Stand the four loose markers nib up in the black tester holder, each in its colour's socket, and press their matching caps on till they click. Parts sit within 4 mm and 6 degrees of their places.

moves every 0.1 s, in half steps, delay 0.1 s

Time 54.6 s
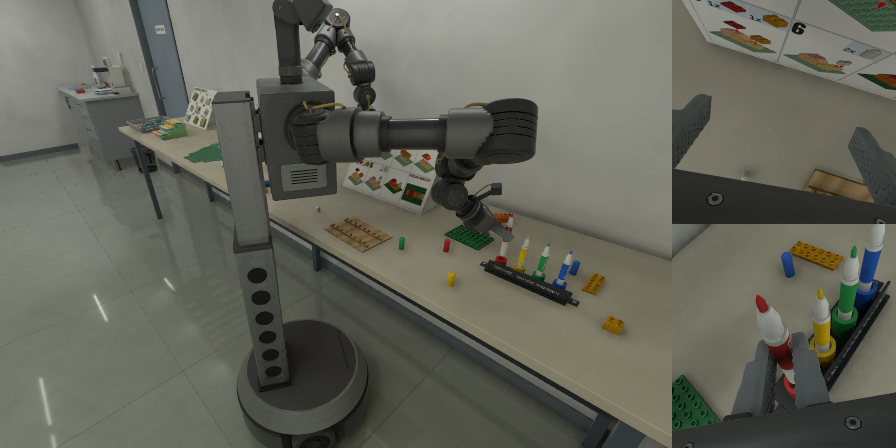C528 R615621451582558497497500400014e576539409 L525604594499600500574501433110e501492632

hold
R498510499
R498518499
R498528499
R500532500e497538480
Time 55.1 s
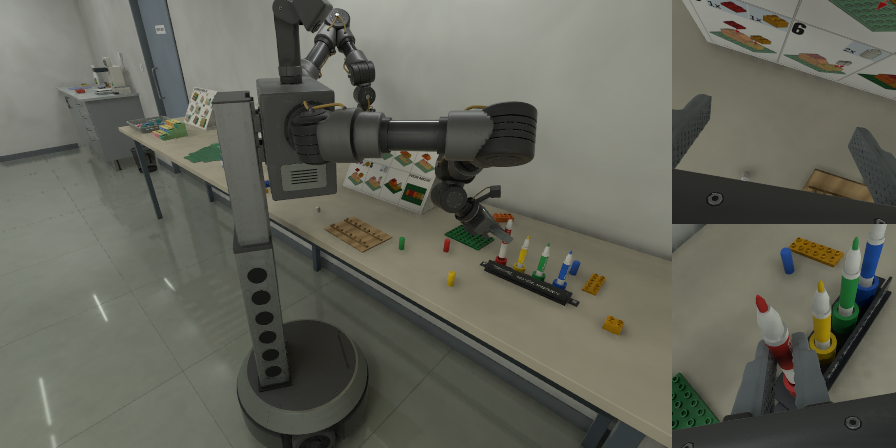C528 R615625451582558497497500400014e576542408 L525604594499600500574501433110e501492632

R500534500e489546471
R500532500503500499500
R498530499
R497526501e492522482
R499516502e492514486
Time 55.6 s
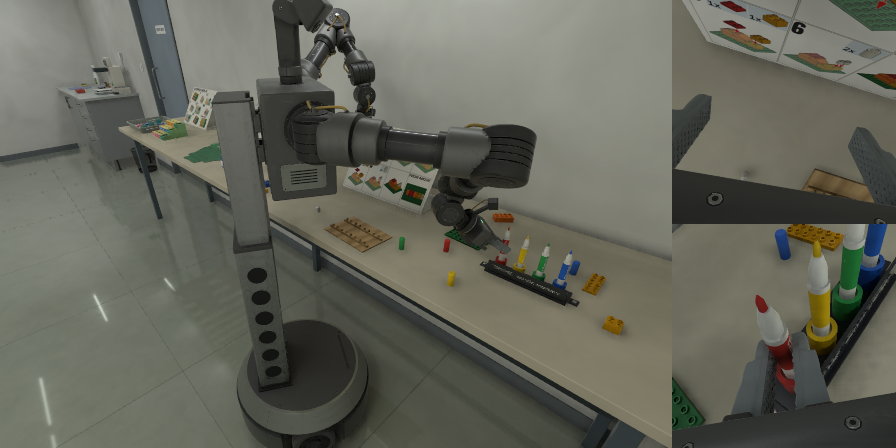C528 R615633451582557497496500400014e574551403 L525604594499600500574501433110e501492632

hold
hold
hold
R500502500500500500520
hold
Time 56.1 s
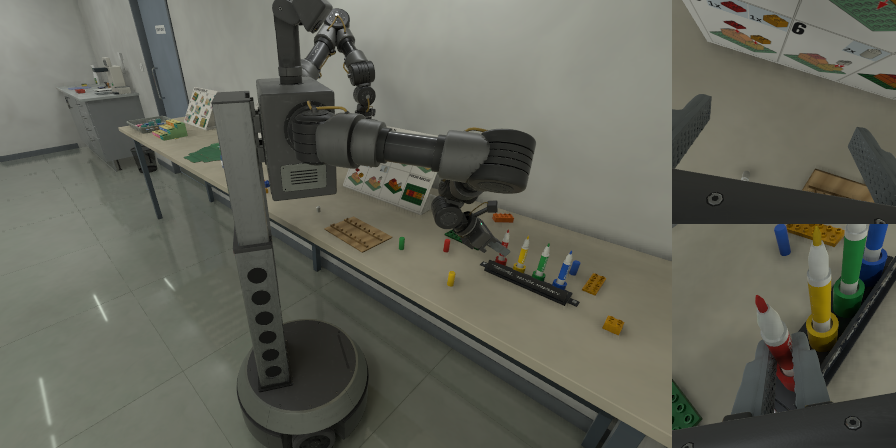C528 R615633451582557497496500400023e574551402 L525604594499600500574501433110e501492632

hold
hold
R499484502500500500506
R499458502
R499430502e508466520
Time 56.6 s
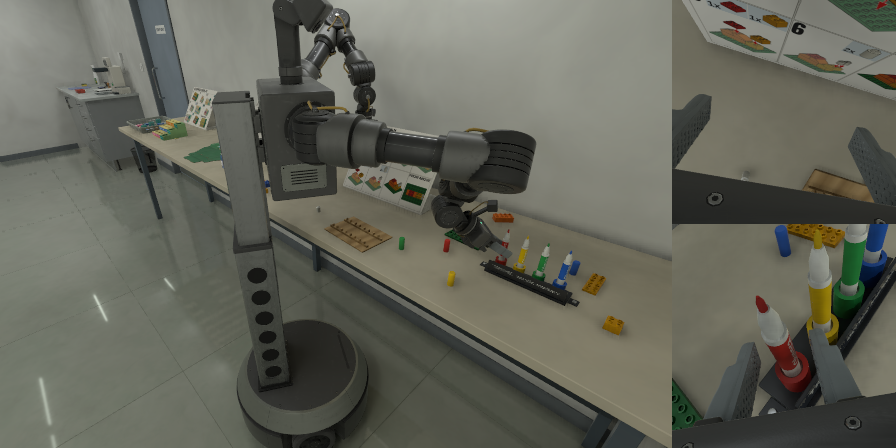C528 R615628451582557498497501400040e574551402 L525604594499600500574501433110e501492632

R500406500499500502500e514412537
R511396498498504506500e506376536
R530400494499510515500e486380508
R556428493501514522500e478422484
R581476494504516525500e487482478
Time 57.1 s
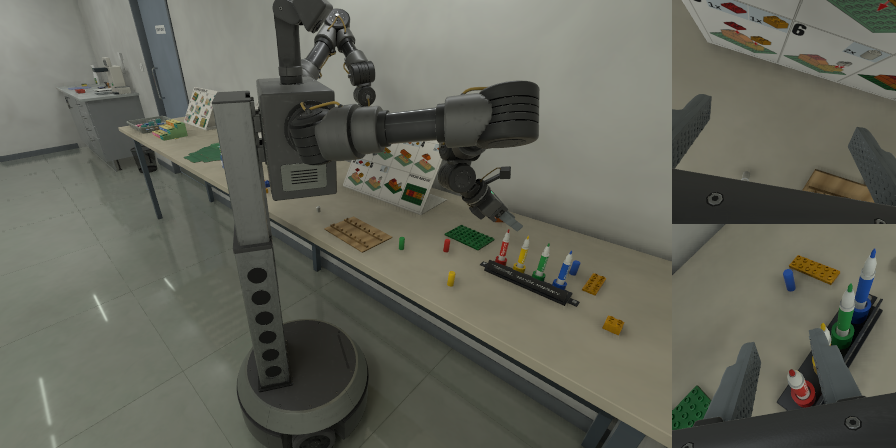C528 R622607451575565493490500400040e573529405 L525604594499600500574501433110e501492632

R599516492503516527500e502520494
R610534491503516527500e513526517
R606542494506516525500
R599548498506514525500
R587560496506514524500
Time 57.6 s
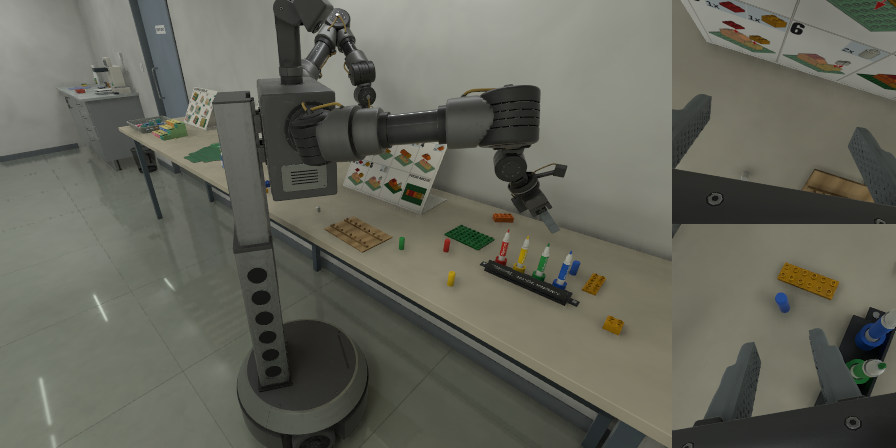C528 R647617449557581487477500403040e576535410 L525604594499600500574501433110e501492632

R573570493505514521500
R554574492505510515500
R534568493504506508500
R517548495
R505524498498500499500
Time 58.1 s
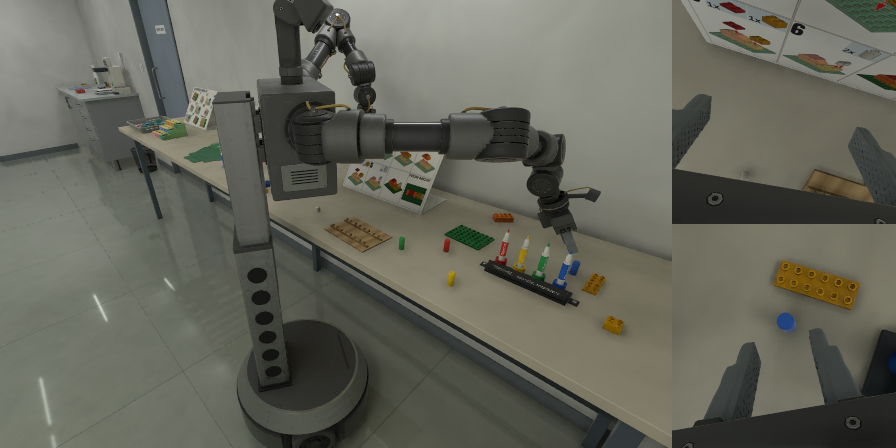C528 R658632447548587486471501404040e580546422 L525604594499600500574501433110e501492632

hold
hold
hold
R515528495
R529554489
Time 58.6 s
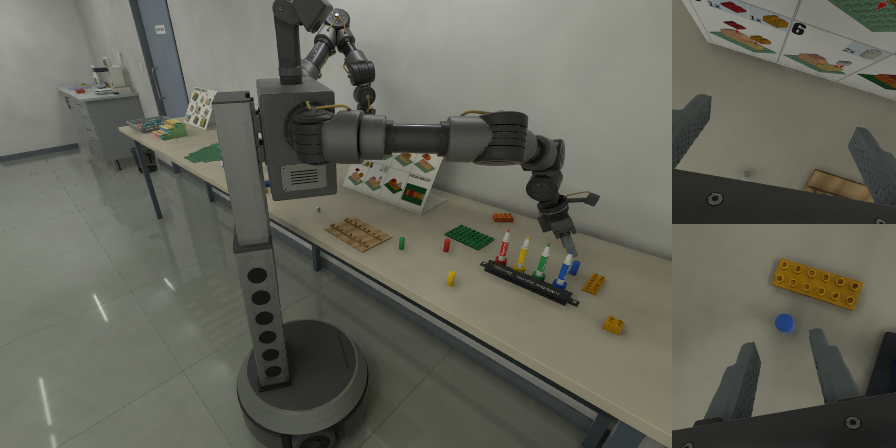C528 R659634447548586486471500404040e581548424 L525604594499600500574501433110e501492632

R534562489
R529550491
R517530495
hold
hold
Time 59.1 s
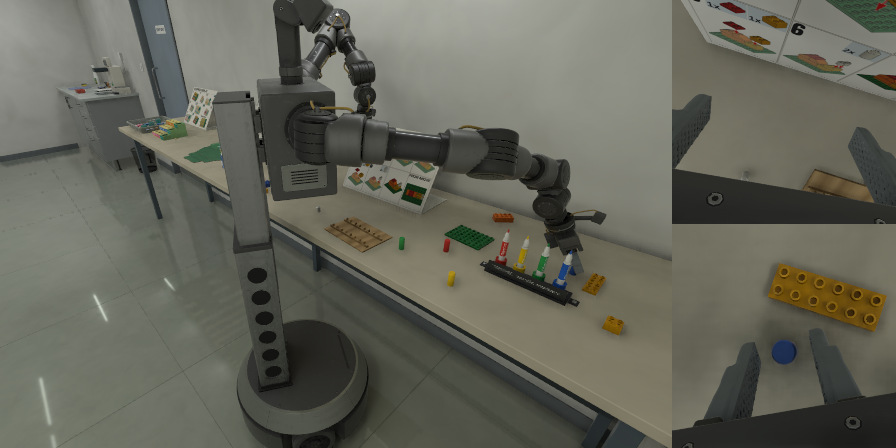C528 R664644446548586485471500404040e581557430 L525604594499600500574501433110e501492632

R498500499500500500460
hold
hold
hold
R500500500
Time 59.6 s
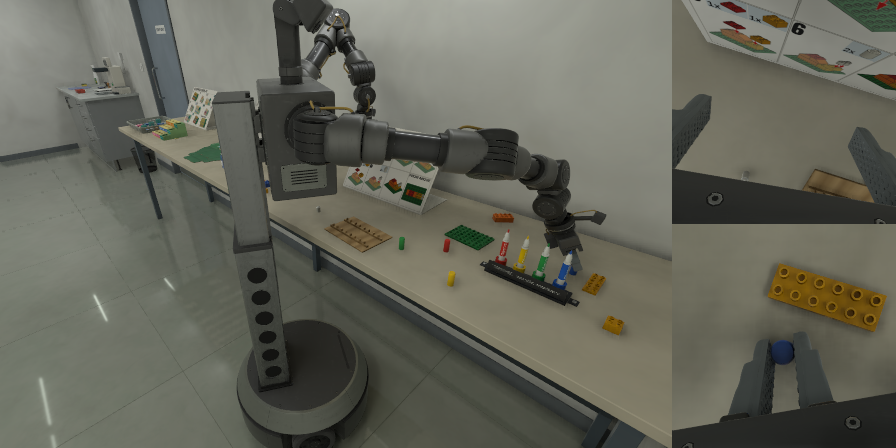C528 R664644445548587485471500404016e581557430 L525604594499600500574501433110e501492632

hold
hold
hold
R500474500
R499444497
R489416490
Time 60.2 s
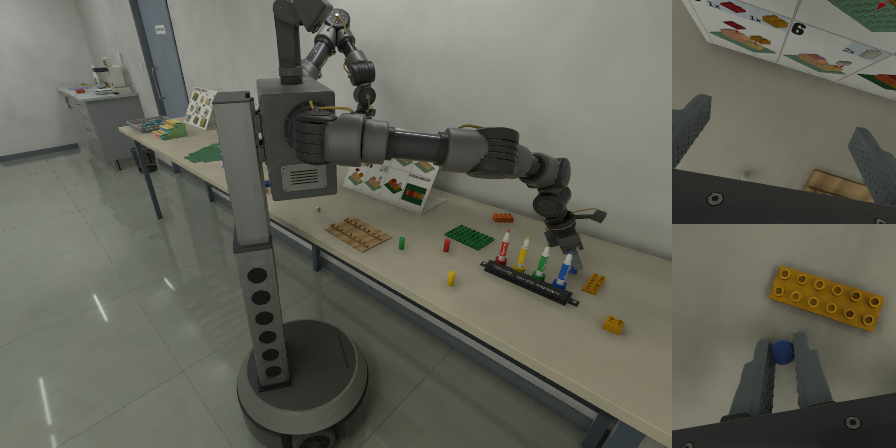C528 R664637445548586485471500404016e581554429 L525604594499600500574501433110e501492632

R476406478e491424448
R460408464
R448416451
R438424443
R437426441
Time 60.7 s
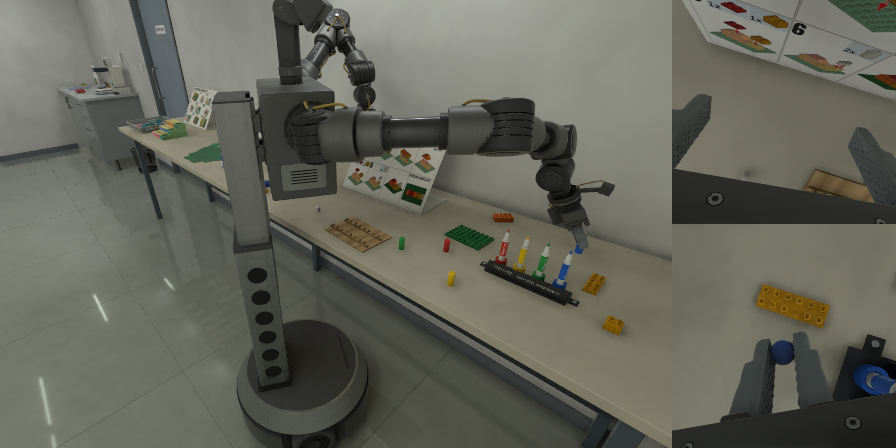C528 R653616435549586486471500404016e576537410 L525604594499600500574501433110e501492632

R437430441
R441440446
R450458456
R462478465
R480492480
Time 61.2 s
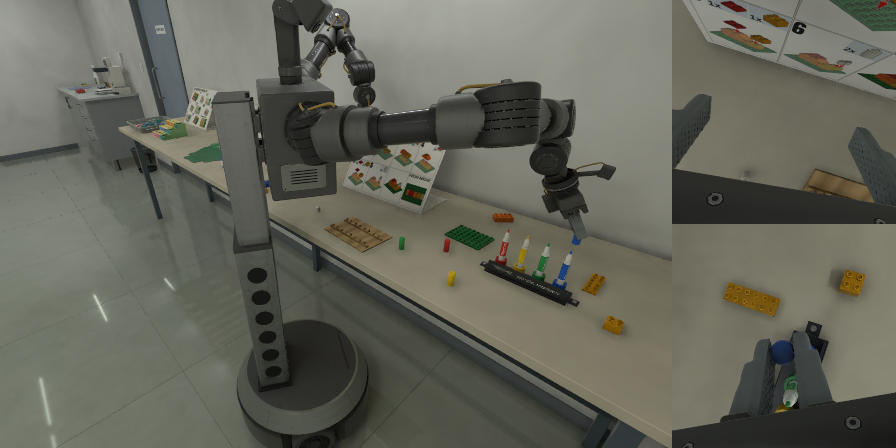C528 R641605424548586486471500404016e567529393 L525604594499600500574501433110e501492632

hold
hold
hold
hold
R498514499
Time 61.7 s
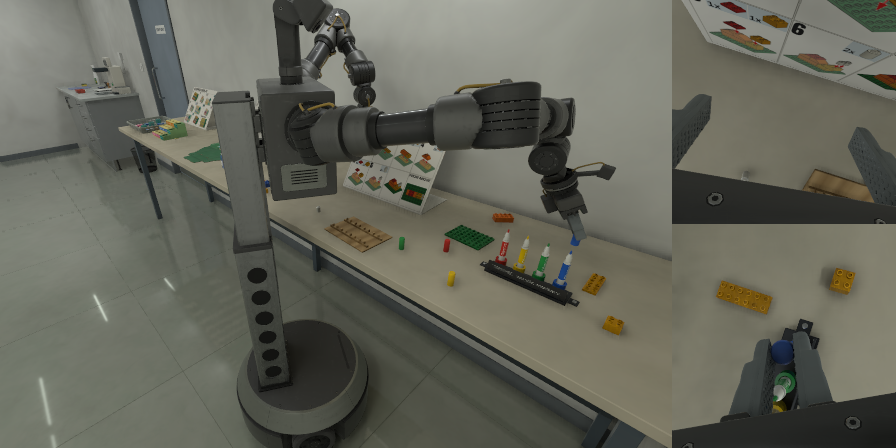C528 R640605423548587485471500404016e566529392 L525604594499600500574501433110e501492632

R498530499
R500542500
R500544500e504516501
R500542500
R500538500
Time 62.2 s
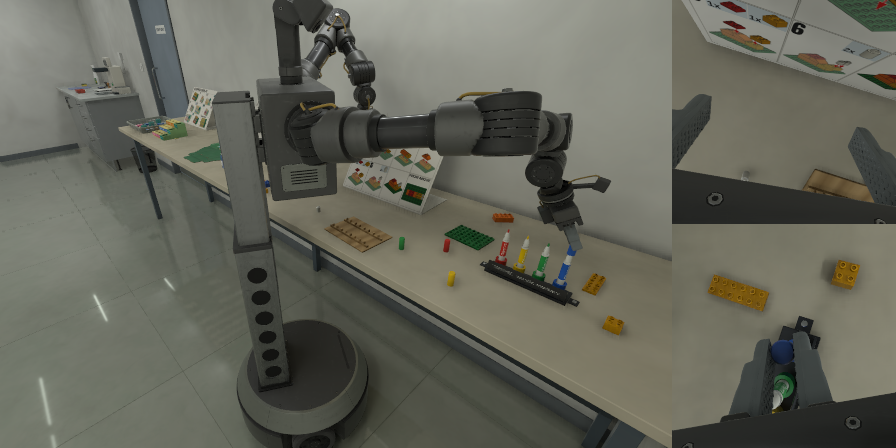C528 R640614423548587485471500404016e567533392 L525604594499600500574501433110e501492632

R500534500
R500530500
R498522499
hold
hold
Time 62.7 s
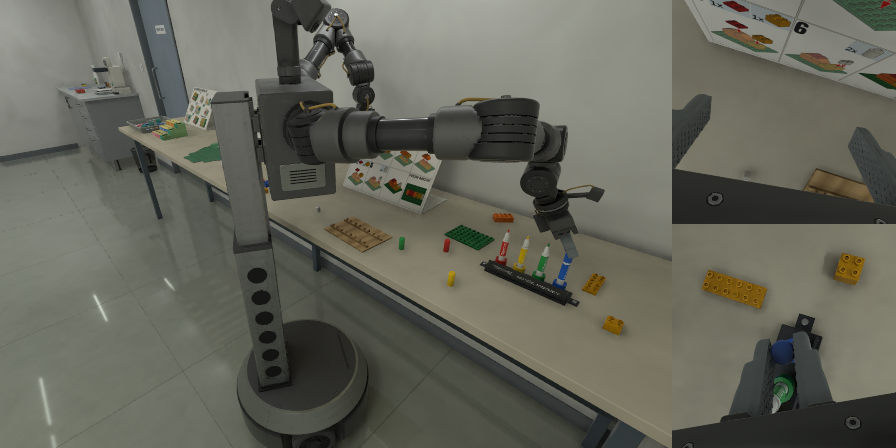C528 R640618424549586485471500404016e568536392 L524604594499600500574500433110e501492632

hold
R501510496
R501504496501500503518
R501502496
R501502498
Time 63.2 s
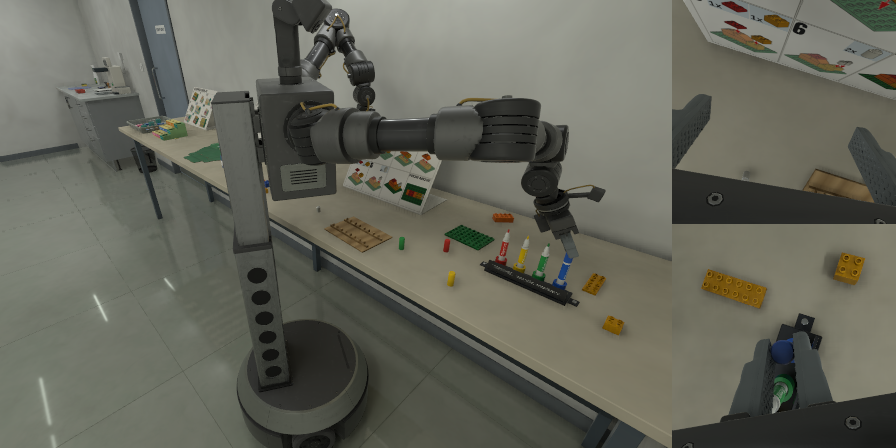C528 R640618423548586485471500404031e568535392 L525604594499600500574501433110e501492632

hold
R497492501500500500506
R497470501
R491450501501500503500
R463450508503500510500
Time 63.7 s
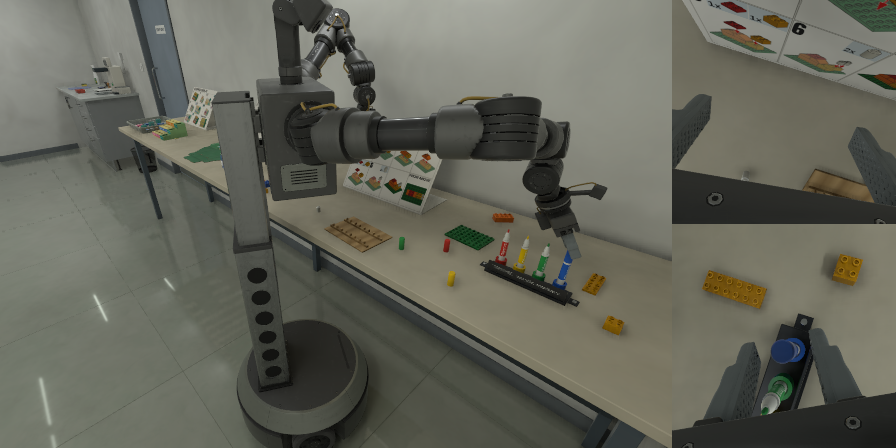C528 R639612424547587486471500404040e567533392 L525604594499600500574501433110e501492632

R427468514505500517500
R401494521507500522500e482478480
R390518521508500524500
R387532523507500526500
R388536521507500528500e490494488
